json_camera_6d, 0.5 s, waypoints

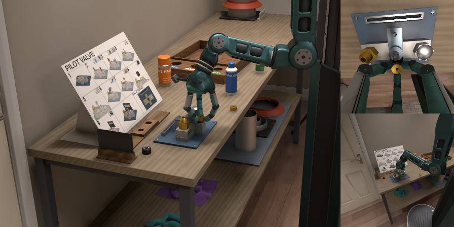R 101 9 1749, 4 91 40, 84 -25 49, 24, tips 0 -21 152, 17 10 152, -18 10 151. Base. Camera 1636, -3 -91 -40
{"arm": {"position": [0.101, 0.009, 1.749], "rotation": [-0.546, -0.318, 0.775, 0.837, -0.251, 0.487], "gripper": 0.024, "thumb": [0.000, -0.021, 0.152], "index": [0.017, 0.010, 0.152], "middle": [-0.018, 0.010, 0.151]}, "base": [0.000, 0.000, 0.000]}

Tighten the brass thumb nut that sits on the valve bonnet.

{"arm": {"position": [0.100, 0.009, 1.749], "rotation": [-0.726, -0.257, 0.638, 0.687, -0.313, 0.656], "gripper": 0.005, "thumb": [0.000, -0.011, 0.148], "index": [0.004, 0.002, 0.145], "middle": [-0.005, 0.003, 0.146]}, "base": [0.000, 0.000, 0.000]}
